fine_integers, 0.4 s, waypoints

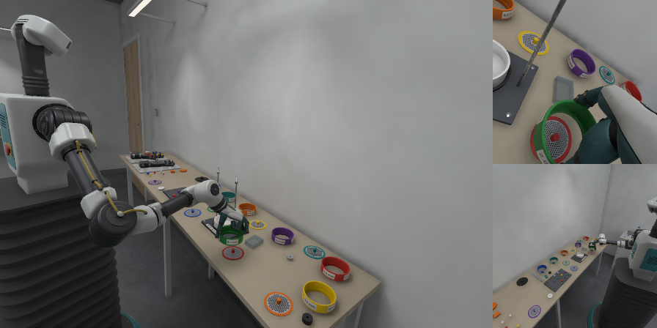R 426 -495 93, 0 -1 -100, 89 -46 0, 96, tips 14 -11 123, 24 102 125, 6 100 125, -10 40 58, -21 39 53. Base. Camera -223 -1033 609, 77 58 -26, 61 -79 7
42629,-49519,9297,26795,16275,-58,9600,1416,-1111,12328,2449,10224,12530,615,10003,12495,-994,4043,5808,-2130,3947,5288,0,0,0

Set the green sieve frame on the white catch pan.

42942,-39431,9948,26057,17515,-53,8195,1411,1901,12762,2380,8887,12824,608,8173,12418,-993,4185,5623,-2132,4062,5158,6,3,-1
